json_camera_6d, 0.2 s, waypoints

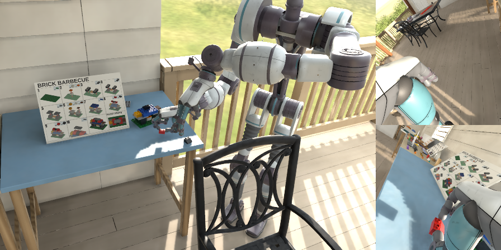R -136 26 1709, -37 76 53, -93 -31 -20, 14, tips 24 33 134, 26 80 136, 9 55 79. L 3 -15 1242, -7 83 56, 54 -44 72, 119, tips 21 14 152, 30 -130 154, 6 -130 154. Base. Camera 1803, 7 -83 -56
{"right": {"position": [-0.136, 0.026, 1.709], "rotation": [-0.013, 0.566, -0.824, -0.929, -0.311, -0.199], "gripper": 0.014, "thumb": [0.024, 0.033, 0.134], "index": [0.026, 0.080, 0.136], "middle": [0.009, 0.055, 0.079]}, "left": {"position": [0.003, -0.015, 1.242], "rotation": [-0.842, -0.345, 0.416, 0.536, -0.440, 0.720], "gripper": 0.119, "thumb": [0.021, 0.014, 0.152], "index": [0.030, -0.130, 0.154], "middle": [0.006, -0.130, 0.154]}, "base": [0.000, 0.000, 0.000]}

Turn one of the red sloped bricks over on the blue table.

{"right": {"position": [-0.178, -0.095, 1.773], "rotation": [0.446, 0.499, -0.743, -0.843, -0.043, -0.536], "gripper": 0.000, "thumb": [0.024, 0.038, 0.131], "index": [0.027, 0.073, 0.133], "middle": [0.009, 0.055, 0.079]}, "left": {"position": [0.003, -0.016, 1.242], "rotation": [-0.841, -0.345, 0.416, 0.536, -0.440, 0.720], "gripper": 0.119, "thumb": [0.021, 0.013, 0.152], "index": [0.030, -0.130, 0.154], "middle": [0.006, -0.130, 0.154]}, "base": [0.000, 0.000, -0.001]}
